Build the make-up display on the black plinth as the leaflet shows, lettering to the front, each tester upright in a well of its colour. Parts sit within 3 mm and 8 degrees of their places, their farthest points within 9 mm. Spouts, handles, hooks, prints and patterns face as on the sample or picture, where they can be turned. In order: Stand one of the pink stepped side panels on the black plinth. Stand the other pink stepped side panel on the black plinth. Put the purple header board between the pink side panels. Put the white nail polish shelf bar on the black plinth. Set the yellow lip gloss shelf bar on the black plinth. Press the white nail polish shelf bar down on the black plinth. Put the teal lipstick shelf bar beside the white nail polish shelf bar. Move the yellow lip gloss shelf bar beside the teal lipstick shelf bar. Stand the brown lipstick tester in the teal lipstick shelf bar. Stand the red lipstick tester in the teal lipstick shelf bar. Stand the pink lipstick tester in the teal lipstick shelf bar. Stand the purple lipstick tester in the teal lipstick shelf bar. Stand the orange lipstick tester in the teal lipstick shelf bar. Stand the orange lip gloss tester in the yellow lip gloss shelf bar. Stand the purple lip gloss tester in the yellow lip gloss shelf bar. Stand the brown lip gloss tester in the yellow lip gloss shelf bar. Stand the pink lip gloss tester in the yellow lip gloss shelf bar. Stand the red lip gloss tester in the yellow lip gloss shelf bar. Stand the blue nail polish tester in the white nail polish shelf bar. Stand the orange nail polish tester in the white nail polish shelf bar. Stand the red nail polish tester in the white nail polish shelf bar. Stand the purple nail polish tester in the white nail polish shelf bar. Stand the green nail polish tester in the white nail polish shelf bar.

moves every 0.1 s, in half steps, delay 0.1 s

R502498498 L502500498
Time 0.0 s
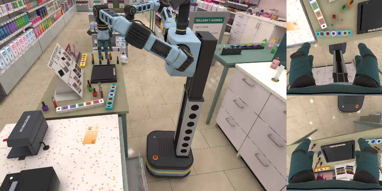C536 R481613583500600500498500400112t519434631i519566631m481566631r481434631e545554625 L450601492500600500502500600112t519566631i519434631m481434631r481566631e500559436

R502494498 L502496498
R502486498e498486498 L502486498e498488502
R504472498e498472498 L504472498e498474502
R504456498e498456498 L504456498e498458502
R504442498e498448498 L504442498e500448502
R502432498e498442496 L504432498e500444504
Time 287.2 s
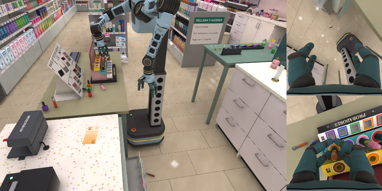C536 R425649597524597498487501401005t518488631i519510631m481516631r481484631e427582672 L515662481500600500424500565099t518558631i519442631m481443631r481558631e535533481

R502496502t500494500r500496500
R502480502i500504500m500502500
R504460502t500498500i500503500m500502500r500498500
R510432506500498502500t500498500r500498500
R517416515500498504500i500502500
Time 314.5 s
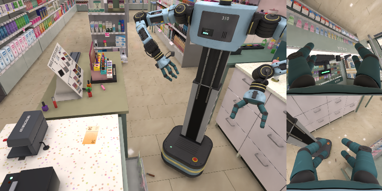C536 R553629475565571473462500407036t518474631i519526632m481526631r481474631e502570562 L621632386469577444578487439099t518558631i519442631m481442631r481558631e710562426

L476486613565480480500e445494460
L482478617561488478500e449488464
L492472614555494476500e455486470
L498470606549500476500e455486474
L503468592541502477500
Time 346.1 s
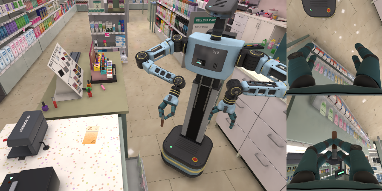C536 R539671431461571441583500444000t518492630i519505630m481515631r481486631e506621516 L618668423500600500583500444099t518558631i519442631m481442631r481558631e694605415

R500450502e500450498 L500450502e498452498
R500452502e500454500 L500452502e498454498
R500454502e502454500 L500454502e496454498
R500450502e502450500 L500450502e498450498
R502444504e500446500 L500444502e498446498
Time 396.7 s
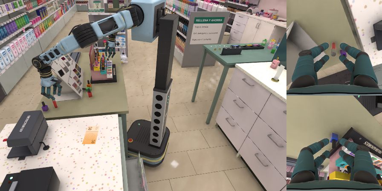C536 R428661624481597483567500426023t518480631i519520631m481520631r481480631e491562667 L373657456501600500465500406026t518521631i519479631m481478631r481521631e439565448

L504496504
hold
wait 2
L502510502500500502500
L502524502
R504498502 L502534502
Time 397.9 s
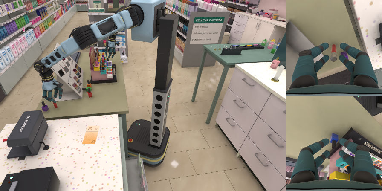C536 R428661624481597483567500426023t518480631i519520631m481520631r481480631e491562667 L372664457500600500465500406022t518519631i519481631m481480631r481520631e438568451

Lt500494500i500506500m500505500r500495500
L502500502t500494500i500506500m500505500r500495500
Lt500494500
Lt500494500i500506500m500499500r500501500
Lt500494500i500506500m500499500r500501500
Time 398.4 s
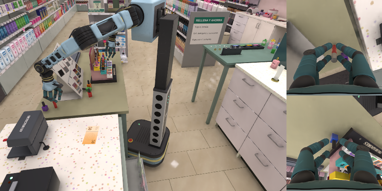C536 R428661624481597483567500426023t518480631i519520631m481520631r481480631e491562667 L372664457500600500466500406006t518511631i519488631m481485631r481515631e438568451

Lt500495500i500506500
Lt500498499i500503499m500504499r500496499
Lt500495496i500508495m500511496r500489496
L504488500t500498498i500504497m500507498r500493498
L506470498500498500500
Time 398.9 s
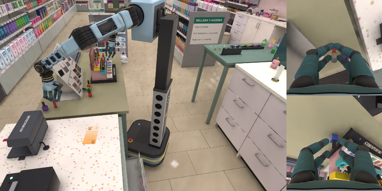C536 R428661624481597483567500426023t518480631i519520631m481520631r481480631e491562667 L372664457500600500465500406000t518506631i519493631m481485631r481514631e438568451

L510442494500496500500
L518412485500492500500m500505498
L526386485500490500500
L532370491500486500500
L536362509500484500500
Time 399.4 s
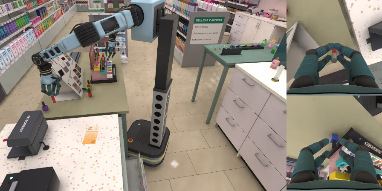C536 R428661624481597483567500426023t518480631i519520631m481520631r481480631e491562667 L375650455500600500470500405000t518506631i519493631m481485631r481514631e443563445

L541364527500482500500
R502500502 L544372551500482498500
L547382572500482498500
L547396592500482498500
L548410606500482498500
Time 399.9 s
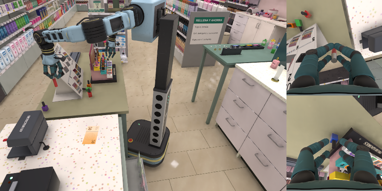C536 R428661624481597483567500426023t518480631i519520631m481520631r481480631e491562667 L383624463499600500481500402000t518506631i519493631m481485631r481514631e454556437

L548424618500482498500
L548436626502482498500r500495498
L549444630502482498500
L549448632502482498500
Re498498500 L549452634502482498500e445490536
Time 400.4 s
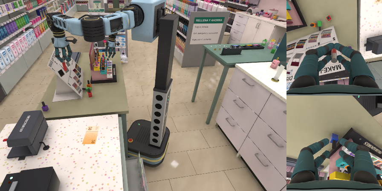C536 R428661624481597483567500426023t518480631i519520631m481520631r481480631e491562667 L392609487499600500494500400000t518506631i519493631m481485631r481514631e452554438

L549456636500482498500
L551460636500482498500
L551462636500480498500
L551466638502480500500
L551468638502482500500e427480583
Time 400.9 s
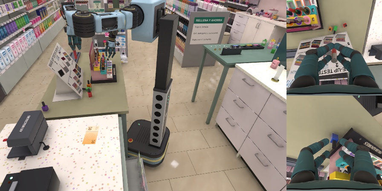C536 R428661624481597483567500426023t518480631i519520631m481520631r481480631e491562667 L401601514500600499507499400000t518506631i519493631m481485631r481514631e440553446

L553472640502482500500
L553476640502482498500i500503498
L553480640502482498500
L551486640502482498500
L549496642502482500500i500503499
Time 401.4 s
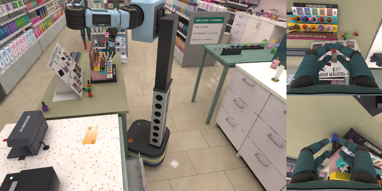C536 R428661624481597483567500426023t518480631i519520631m481520631r481480631e491562667 L412596545500600499521499402000t518506631i519493630m481485631r481514631e424548470

L545508643502482500500e461494633
L539528639502482500500e472498629
L531550633502482500500i500504499
L520574619502482500500
L508594604502482500500
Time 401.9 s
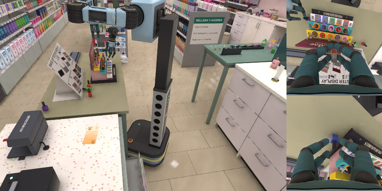C536 R428661624481597483567500426023t518480631i519520631m481520631r481480631e491562667 L418601570501600499533499405000t518506631i519493630m481485631r481514631e418548491

L499610582504482500500
L490616560504484502500
L485608541502486502500
L485590525502488502500
L488562512e507528520
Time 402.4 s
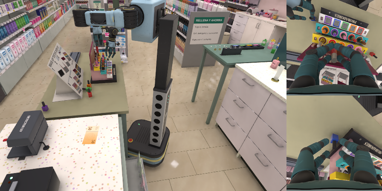C536 R428661624481597483567500426023t518480631i519520631m481520631r481480631e491562667 L417622585501600499543499410000t518506631i519493631m481485631r481514631e419558508

L494536506e504514510
Le502504504
R502500498502500500500
hold
hold
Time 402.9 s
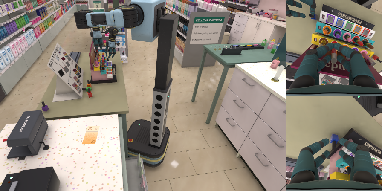C536 R429661624481597483567500426023t518480631i519520631m481520631r481480631e491562667 L416628586500600500546499411000t518506631i519493631m481485631r481514631e420561511

hold
hold
L502500494
L502500492
hold
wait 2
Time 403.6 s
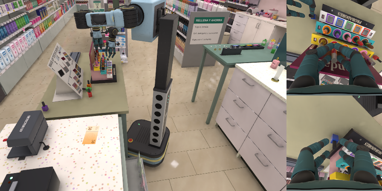C536 R428661624481597483567500426023t518480631i519520631m481520631r481480631e491562666 L416628586500600500545500411000t518506631i519493631m481485631r481514631e419561510

hold
L502508496i500503498
L502518496
L502528496
L502532496
L502530498
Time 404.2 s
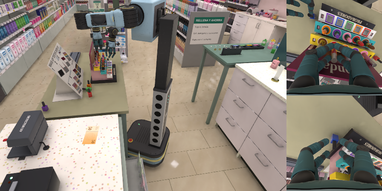C536 R428661624481597483567500426023t518480631i519520631m481520631r481480631e491562666 L415631585500600500546500411000t518506631i519493630m481485631r481514631e420562510

L502524498
L502514498
hold
hold
hold
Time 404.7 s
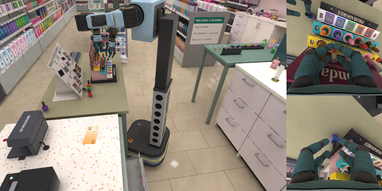C536 R428661624481597483567500426023t518480631i519520631m481520631r481480631e491562666 L415635585500600500546500411000t518506631i519493630m481485631r481514631e420565510

R502496496504498498500
R500496496508496494500 L502498498t500502500i500499500m500503499r500497499
R498494496514492488500 Lt500509501i500493501m500498500r500502500
R496492496517488483500 Lt500513500i500488501m500495500r500505500
R496492496521484479500 Lt500512500i500489501m500495500r500505500
R496492496523484477500 L502494496r500504500
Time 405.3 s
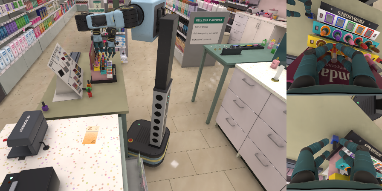C536 R428661624487598488570501428023t518480631i519520631m481520631r481480631e487561664 L416635585500600500546500411009t518513631i519488631m481483631r481516631e420565510

R496492496519486481500 L502482496
R496494496514490486500 L506466494
R498496498510494492500 L523448479
R502498498 L543436461e491466458
L558432432e490464434
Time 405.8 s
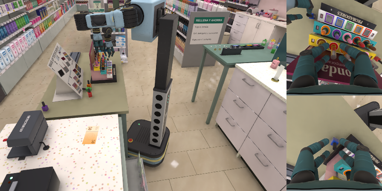C536 R427660624500600500576500435023t518480631i519520631m481520631r481480631e480560659 L416631585500600500546500411024t518520631i519480631m481480631r481520631e419563509

L561434406e491462412
Re498502498 L546442384500508498500e496466390
L526450371500514498500
L503456364498520498500
L487468360498522498500
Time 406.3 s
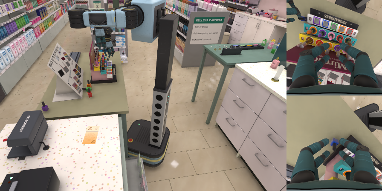C536 R427660624500600501576500435023t518480631i519520631m481520631r481480631e480560658 L426618567500600501543501410024t518520631i519480631m481480631r481520631e418555490

L477478359498524500500
L471488359498524500500
L467500359498524500500
L463514363498524500500
L462538373498524500500
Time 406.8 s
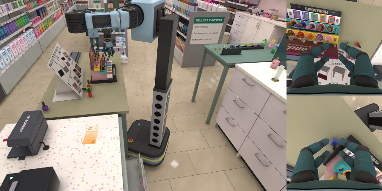C536 R427660624500600501576500435023t518480631i519520631m481520631r481480631e479560658 L421614539500600501527501404024t518520631i519480631m481480631r481520631e428554462

L464566389496524500500
L469596417496524500500
L476618443498524500500e518522485
L483632469498524500500
L487638484498524502500
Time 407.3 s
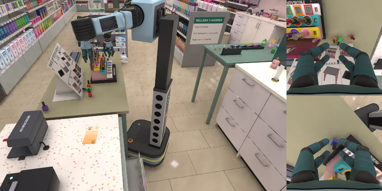C536 R427660624500600501576500435023t518480631i519520631m481520631r481480631e479560658 L413628518501600501511501401024t518520631i519480631m481480631r481520631e439558448

L492634498500524502500
L496626506500522502500
L500604508500518502500
L502578506500514502500
L504546504
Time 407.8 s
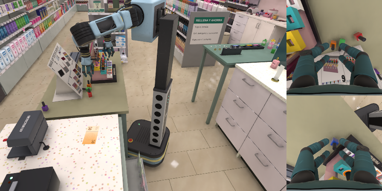C536 R427660624500600501576500435023t518480631i519520631m481520631r481480631e479560658 L411656517501600500494500400024t518520631i519480631m481480631r481520631e435566454

hold
hold
hold
hold
hold
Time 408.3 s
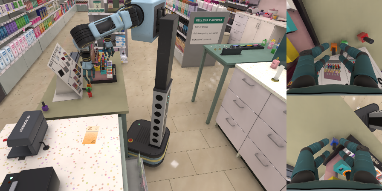C536 R427660624500600501576500435023t518480631i519520631m481520631r481480631e479560658 L411660518500600500492500400024t518520631i519480631m481480631r481520631e434567455

hold
L502500502
hold
hold
L502498502
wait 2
R502514500 L502512500
R502528500498500500500 L502526500
R504538500 L502538500e489508516
R502538500 L502538500e489512518
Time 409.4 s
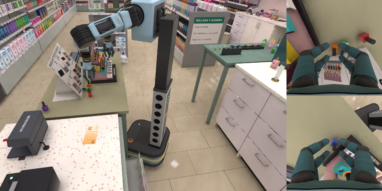C536 R427663624500600500576500435023t518480631i519520631m481520631r481480631e479562657 L411663518500600500492500400024t518520631i519480631m481480631r481520631e433569456

R504530500 L502530502
R502520502t500505500i500495500m500495500r500506500 L502518500t500496500i500506500m500505500r500495500
hold
R504504500t500505500i500495500m500495500 L504504500t500496500i500506500r500495500
Rt500505500i500495500m500494500r500506500 L502502500t500496500i500506500m500505500r500495500
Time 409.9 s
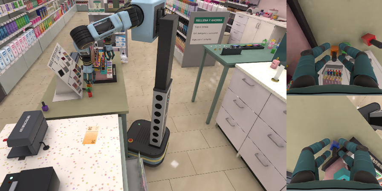C536 R427668624500600500576500435017t518484631i519517631m481518631r481483631e478565656 L411668518500600500492500400018t518518631i519484631m481483631r481517631e433570458

R502500500t500505500i500495500m500495500r500506500 Lt500496500i500506500m500505500r500495500
Rt500505500i500495500m500495500r500506500 Lt500496500i500506500m500505500r500495500
Rt500505500i500495500m500500499r500500499 Lt500496500i500506500m500499500r500499500
Rt500505500i500495500m500500499r500500499 Lt500496501i500506500m500499500r500500499
Rt500505500i500495500 Lt500496500r500500499
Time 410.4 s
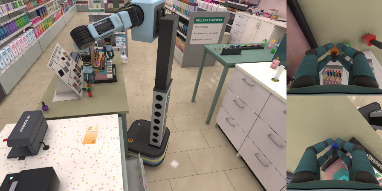C536 R427668624500600500576500435004t518491631i519511631m481514632r481487632e478565656 L411668518500600500492500400004t518512631i519492631m481486632r481514632e432570458

Rt500501499i500499499m500498499r500503499 Lt500495500
Rt500503498i500495497m500492497r500509497 Li500502499m500502499
Rt500507496i500488494m500485495r500515494 Lt500496498i500507496m500507497r500494498
Rt500511494i500482490m500479491r500521490 Li500507497
Rt500505498i500491496m500488496r500511495 Lt500498498i500506497m500506498
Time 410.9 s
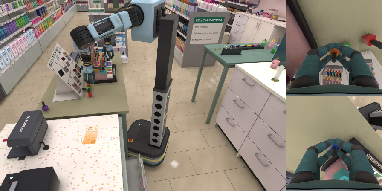C536 R427668624500600500576500435000t518495630i519506630m481513631r481488631e478565656 L411668518500600500492500400000t518508631i519495631m481486631r481513631e432570458

R502498498t500500499i500498499m500495498r500505498
Rt500499500i500499499
Rr500506498
Rt500501500
hold
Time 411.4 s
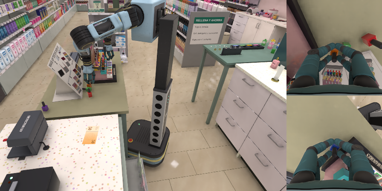C536 R427668624500600500576500435000t518493630i519507630m481514631r481488631e478565656 L411668518500600500492500400000t518508631i519496631m481487631r481513631e432570458

hold
R504480500 Lt500498499
R504458500500502500500t500502499i500497499 Li500504498
R504422498500506502500
R506396494500510502500e515440522
R510376486500512500500e519430519
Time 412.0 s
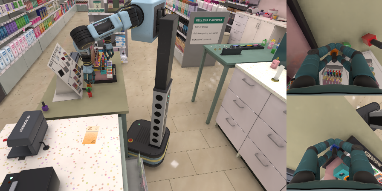C536 R427662624500600500576500434000t518494630i519507630m481514631r481487631e479562658 L411668518500600500492500400000t518509631i519496631m481487631r481513631e432570458

R515372471500512500500e514430514
R524400449500510500500
R533438427500510500500
R545480402500510498500
R548510386500512500500
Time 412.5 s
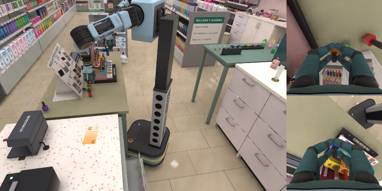C536 R431640615499600500570501428000t518494630i519507630m481514631r481487631e481549660 L411668518500600500492500400000t518509631i519496631m481487631r481513631e432570458

R548530378500512500500 Lt500498499
R540540385498512500500e446524442
R523544411498510500500
R506542442498508500500
R497528472
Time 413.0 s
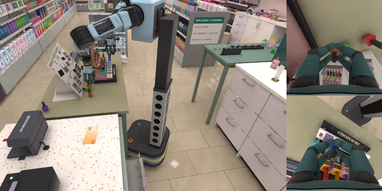C536 R438646594499600501564501423000t518494630i519507630m481514631r481487631e473552651 L411668518500600500492500400000t518509630i519496631m481487631r481513631e432570458

hold
Li500503498
hold
R504500500
hold
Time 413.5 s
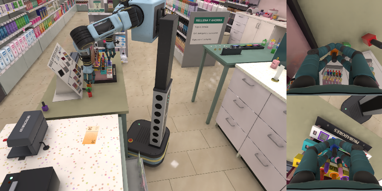C536 R437650590499600500562501422000t518494630i519507630m481514631r481487631e470555648 L411668518500600500492500400000t518509630i519496630m481487631r481513631e432570458

R502504502
R500512504500498500500
R500522504
R502530502
R502532502
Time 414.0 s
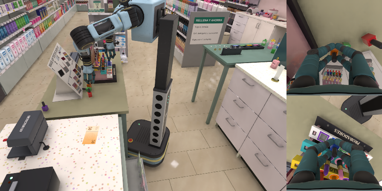C536 R437652591499600500563501422000t518494630i519507630m481514631r481487631e470556647 L411668518500600500492500400000t518509630i519496630m481487631r481513631e432570458

R504526502
R504518502
hold
R502504500
hold
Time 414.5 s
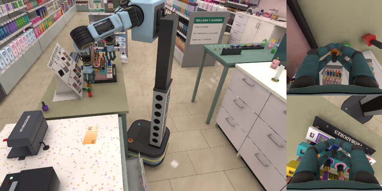C536 R437657591499600500563501422000t518494630i519507630m481514631r481487631e469559646 L411668518500600500492500400000t518509630i519496630m481487631r481513631e432570458

hold
R502498502 L504482500
Rt500498500i500501500m500497499r500503498 L508460498500498500500
Rt500493501i500507501m500501500r500498500 L514428496500496500500
Rt500489501i500511501m500504500r500495500 L522402493500494500500
R504498500t500490501m500505500r500495500 L530382493500490500500
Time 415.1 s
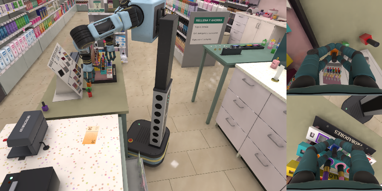C536 R437657591499600500563501422001t518491630i519508630m481514631r481487631e469559646 L411663518500600500493500400000t518509630i519496630m481487631r481513631e434568455

R504496500r500496500 L536370495498488500500
R504484500m500502500 L546368504498486500500
R504468504t500495500i500506500m500505500r500494500 L555374516498486500500e517464477
R514448514t500484500i500516500m500516500r500484500 L567394538498484500500e494468502
R527436529m500515500 L580420561500484498500e471478527
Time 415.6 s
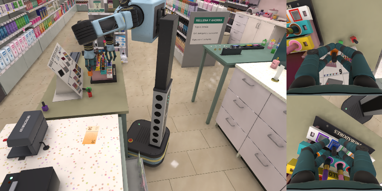C536 R437653591499600500563501422024t518479631i519520631m481520631r481480631e470557648 L420636518499600500502500400000t518509630i519496630m481487631r481513631e440559447

R536446561i500512500 L589456583498484498500e444498560
R539466593 L591484597498486498500e429510585
R536490617 L592502607500486498500
R530504627 L592508613500486498500
R526512629e593514571 L588512615500484500500
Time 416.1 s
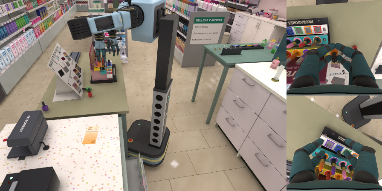C536 R443646603499600500563501422051t518466631i519534631m481534631r481467631e480551659 L435629533500600499512499401000t518509630i519496630m481487631r481513631e430559459

R524516629e600530567 L580518615502484500500
R524516625 L556538610502484500500
R522514617 L528560603502486500500
R517512593 L495580584502486500500
R512508568 L472590565502486500500
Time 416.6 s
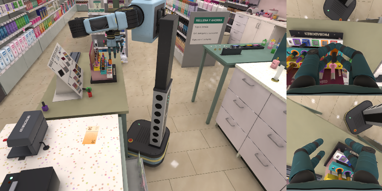C536 R448648630499600500563500422052t518466631i519534631m481534631r481466631e499555672 L448634556500600498522499403000t518509630i519496630m481487631r481513631e420567487

R507504536 L463580541502488500500e507532536
L465562523
R502500502 L476538511
L488520502
hold
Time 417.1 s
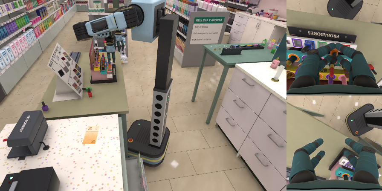C536 R449650639499600500563500422052t518466631i519534631m481534631r481466631e505555674 L443649566501600498529498404000t518509630i519496630m481487631r481513631e421574496

hold
hold
R502498498
hold
hold
R502498496 L500498496
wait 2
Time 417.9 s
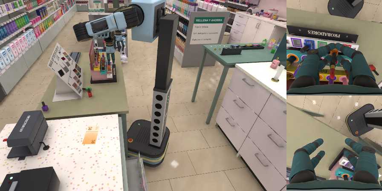C536 R449650639499600500563501422052t518466631i519534631m481534631r481466631e505555674 L442650566500600499529499404000t518509630i519496630m481487631r481513631e421574496

L502500496
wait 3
L502508498500498500500
L504518498
L504528498
L504532496
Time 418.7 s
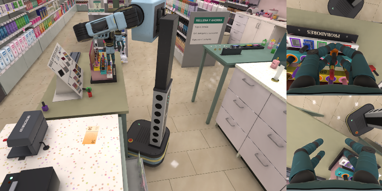C536 R449650639499600500563501422052t518466631i519534631m481534631r481466631e505555674 L442651565500600499530499405000t518509630i519496630m481487631r481513631e421575496

L502530496
L502524498
L502516498
hold
hold
